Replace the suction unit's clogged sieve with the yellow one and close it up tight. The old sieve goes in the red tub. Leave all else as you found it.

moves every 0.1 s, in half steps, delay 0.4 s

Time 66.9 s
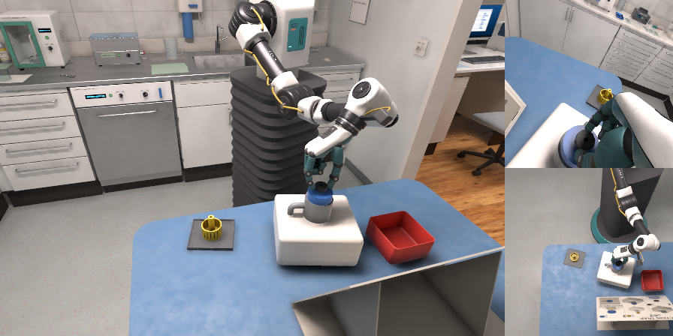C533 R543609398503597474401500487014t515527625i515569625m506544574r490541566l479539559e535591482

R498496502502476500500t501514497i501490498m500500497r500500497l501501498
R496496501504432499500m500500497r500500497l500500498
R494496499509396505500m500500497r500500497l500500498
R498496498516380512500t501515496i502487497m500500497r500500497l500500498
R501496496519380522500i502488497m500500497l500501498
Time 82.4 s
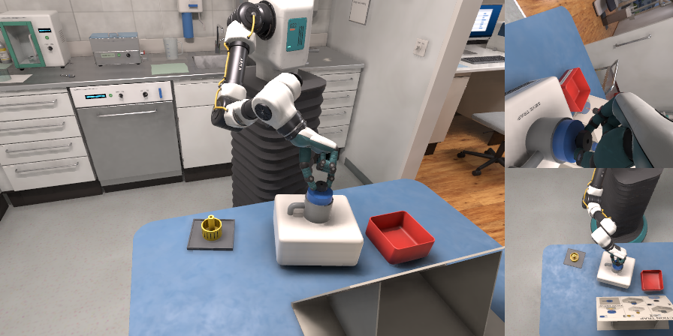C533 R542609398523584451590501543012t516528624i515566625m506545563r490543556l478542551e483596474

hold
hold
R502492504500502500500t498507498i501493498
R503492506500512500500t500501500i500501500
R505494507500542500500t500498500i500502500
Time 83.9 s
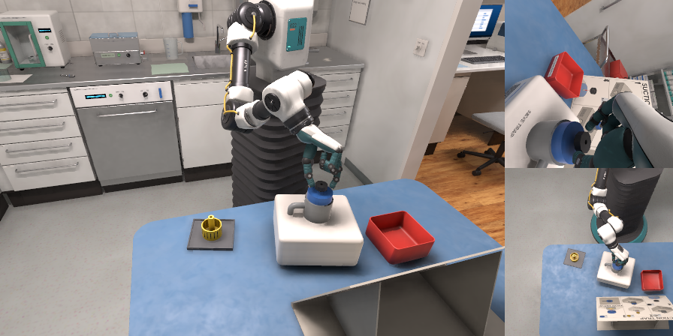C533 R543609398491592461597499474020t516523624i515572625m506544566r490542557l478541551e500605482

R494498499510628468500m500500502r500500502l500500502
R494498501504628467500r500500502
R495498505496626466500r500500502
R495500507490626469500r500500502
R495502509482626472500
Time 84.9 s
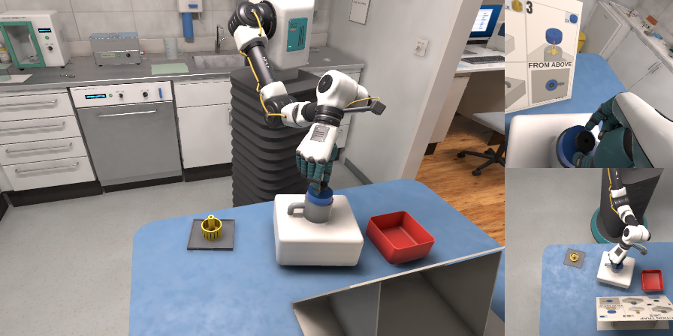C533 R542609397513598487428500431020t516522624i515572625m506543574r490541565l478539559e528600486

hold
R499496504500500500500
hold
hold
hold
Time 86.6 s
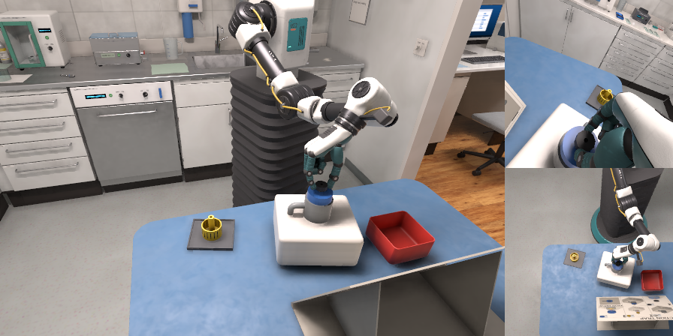C533 R542609398503597474401500487012t515528624i515565625m506543572r490541564l479539558e535591482

R501496496521378520500m500500497r500500497l500500498
R505496495520376530500
R508496499512374533500m500500497r500501497l500501498
R508496501505372536500
R507496505499372536500
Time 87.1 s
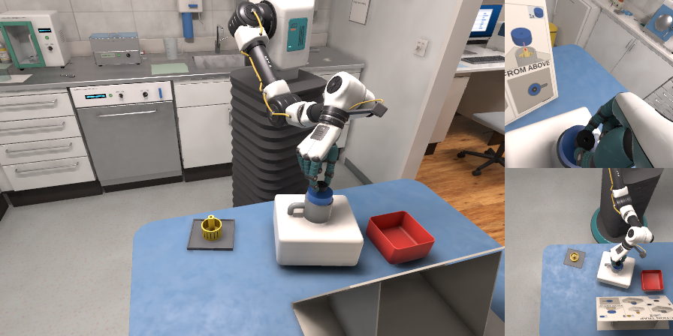C533 R542609397512599488430500428011t517528624i515566625m507544568r490541560l479540555e528600486

R505498507490372536500t499514497m500501498r499501499l500501499
R505498509484372532500
R502498512477372527500
R498500512473372522500t500515496m500501499r500501499l500500499
R495500511468374514500
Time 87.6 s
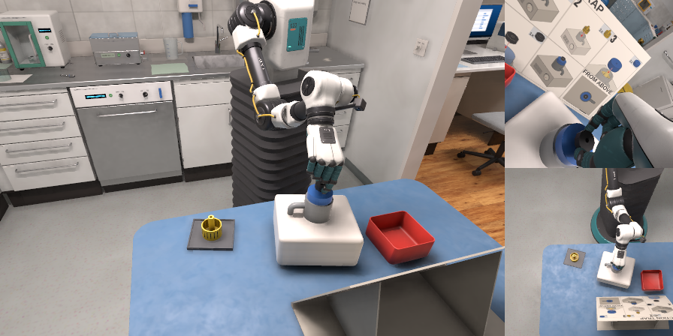C533 R543609397485599494538500408011t516528624i515565625m507544564r490542557l479541552e515604484

R493500509467376508500
R491498507470380502500
R489498506475386497500
R490496499487392494500
R491496495496396497500
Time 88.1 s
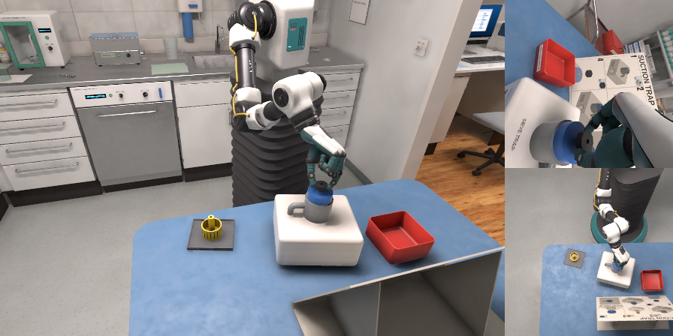C533 R543609398491591459598500478012t515528625i515565625m507545562r490543556l478542551e499605482

R495492495500418498500
R500494498500454498500
hold
R501496504
hold
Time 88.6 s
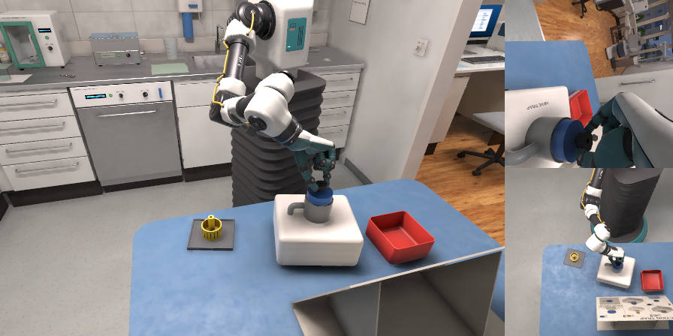C533 R542609398537584460573501569012t515528624i515565625m507545562r490543556l478541551e486591469

R500494502
R502482502
R500468500502502502500
R491462495504510501500
R474470489506520503500
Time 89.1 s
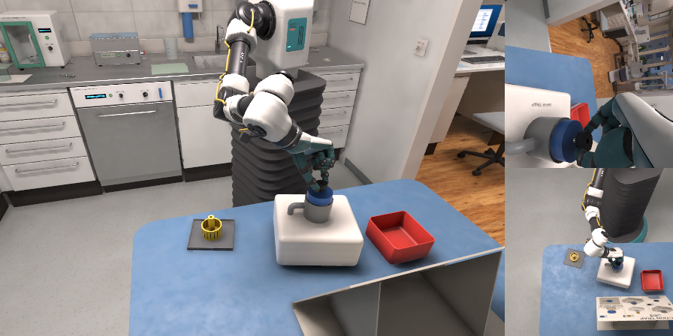C533 R542608398540584463568500574012t515528624i515565625m507545562r490543556l478541551e487590468

R448494474506530503500
R426518461508536503500
R413540453510540503500
R411548453510542503500
R415556455508544503500
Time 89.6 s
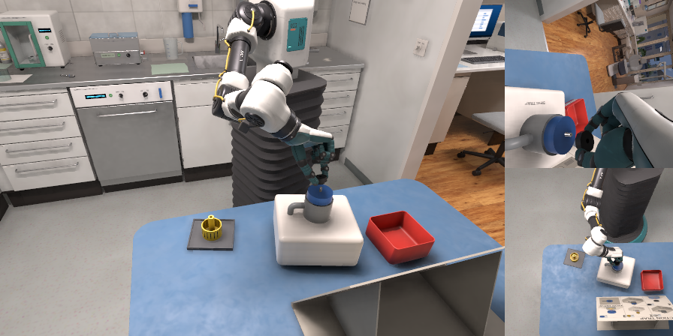C533 R538603395535586462576499566012t515528624i515565625m507545562r490543556l478541551e484587466

R420560458507546505500
R424566461507548505500
R427570463506550503500
R429576465506554503500t502514496
R431580465504554503500
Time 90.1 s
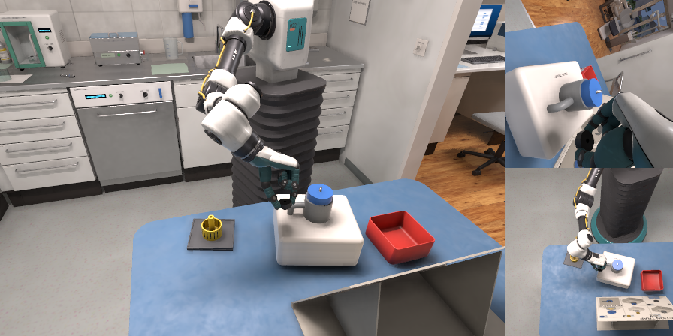C533 R516616383518590460594496534012t515528624i515565625m507545562r490543556l478541551e473586468

R435584466504556503500
R440582470504554503500
R451574476504548503500
R465564482504540503500
R483548490502528502500
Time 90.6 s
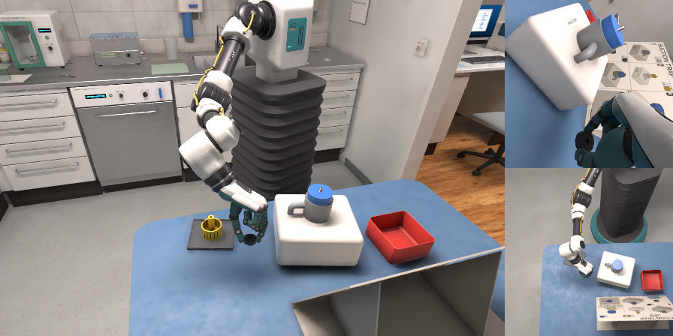C533 R499633374500592461600498496012t515528624i515565625m507545562r490543556l478541551e470588471

R496534499500518502500
R502522504
R503516506500504500500
R502506504500502500500
hold
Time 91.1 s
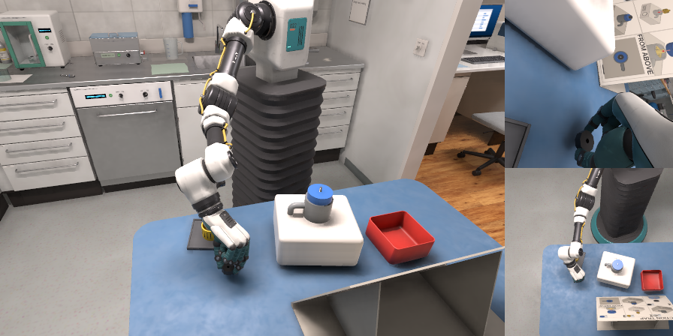C533 R489651369486594468592500462012t515528624i515565625m507545562r490543556l478541551e476590470

hold
hold
Rt501508498i501493498
Rt499500500i500499500
Rt500498500i500502500
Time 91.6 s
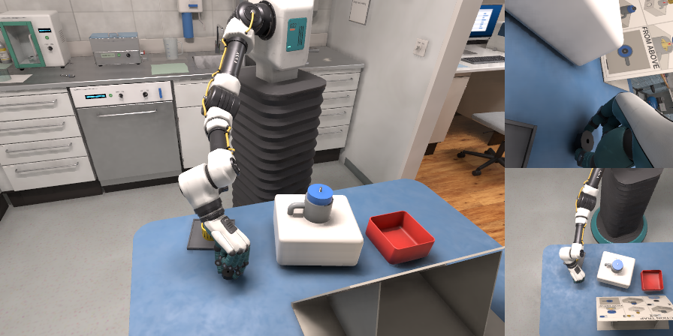C533 R489654369485594468592501460012t515528624i515565625m507545562r490543556l478541551e478590470

Rt500496500i500504500
Rt501490500i500510500m500499503r500499502l500499501
Rt501479500i500522500m500499506r500497503l501497503
Rt500480500i500521500r500498506l501498505
Rm500500506r500499504
Rm500500506r500500503
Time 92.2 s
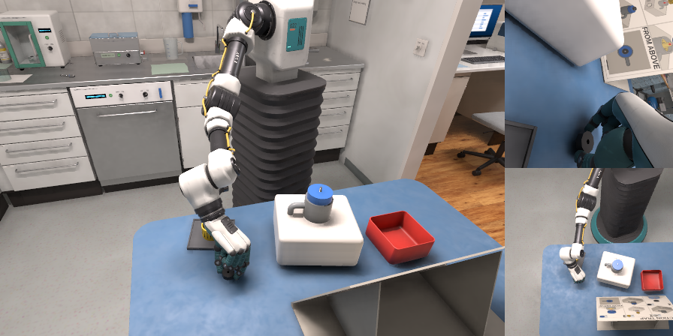C533 R489654369485594468592501460018t514524624i515569625m507545562r490543556l478541551e478590470

Ri500501500r500500502l500501503
Rm499499503r500500502l500500504
Rr500500502
R501484504r500500502
R501466504498498500500r500500502
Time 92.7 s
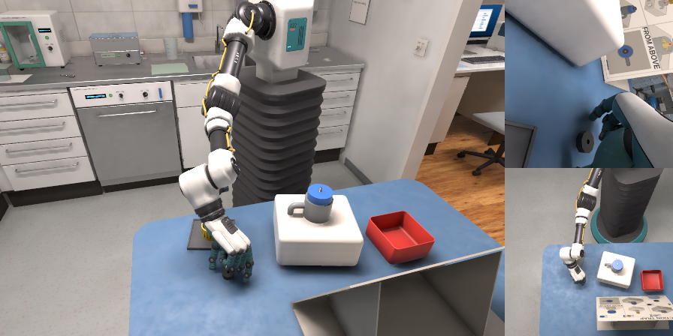C533 R489654369485594468592501460050t515503625i515591626m507544572r490540562l479539556e478590470

R507440505496490501500
R519418508494480499500r500500501
R538402509492470499500
R560402512490466499500
R576404512490464499500
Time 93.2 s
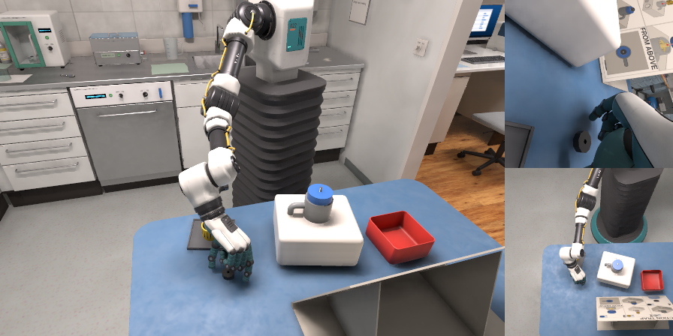C533 R489651369485593468592501460050t515502625i515591626m506543574r490540565l478539560e477590470

R584406513490462499500
R587410519490462499500
R589416531490464497500
R589422545490464497500
R586432557490464499500
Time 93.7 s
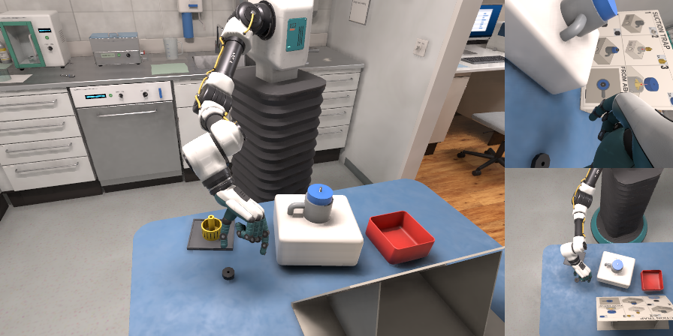C533 R502628370495590458599498486050t515502625i515591626m506543574r490540566l478539560e473589470

R586442572490464499500
R585452582490466499500
R578466585490466497500
R571478582490468497500
R555498565492472499500
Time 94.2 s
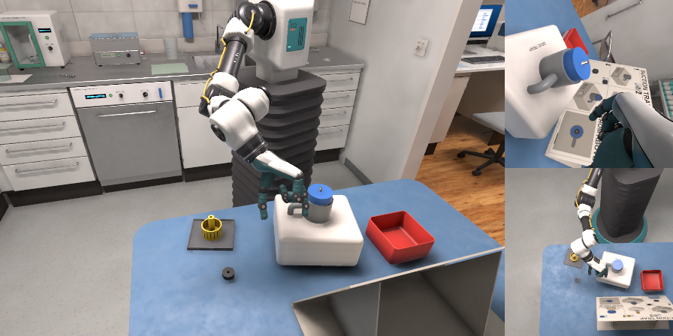C533 R521611377509587451599498513050t515502625i515591626m506543574r490540566l478539560e476589470

R538516543496478499500
R517520522498484500500
R505512509
hold
hold
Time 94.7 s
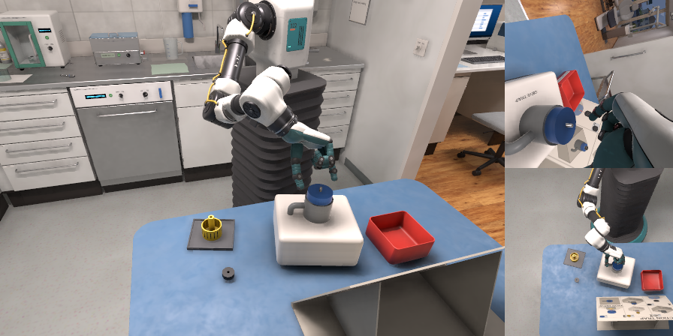C533 R540604396523582447592500540050t515502625i515591626m506543574r490540566l478539560e478596474

hold
hold
hold
R500496502
hold
hold
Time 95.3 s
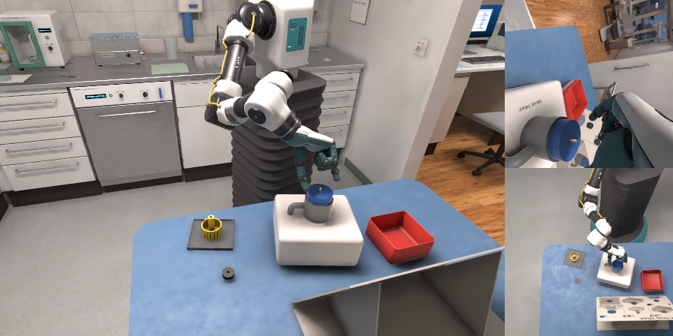C533 R542607398527581448589500546050t515502625i515591626m506543574r490540566l478539560e479597475

R500506502
R501518504
R501528504
R501530504
R500526502
R500522502
R500510502
hold
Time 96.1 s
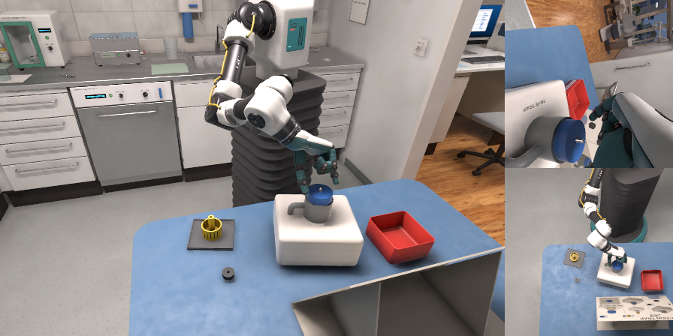C533 R542611398527581448589500546050t515502625i515591626m506543574r490540566l478539560e479599477

hold
hold
Rt500511500i500489500
hold
Rt500510500i500490500
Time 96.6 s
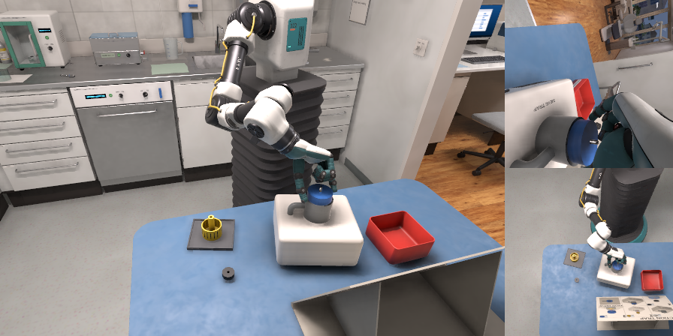C533 R542616398527581448589500546050t515502625i515591626m506543574r490540566l478539560e479600478

Rt501500500i500499500
Rt501505500i501495500m501500498r500500498l501500498
Rt501511499i501489499m501500497r500500497
R501488504t500513499i501488499m500500497l501500497
R501474504t500515498i501485498m500500497r500500497
R500460502t500515498i501485498m500500497r500500497l501500497
R500454502m500500497
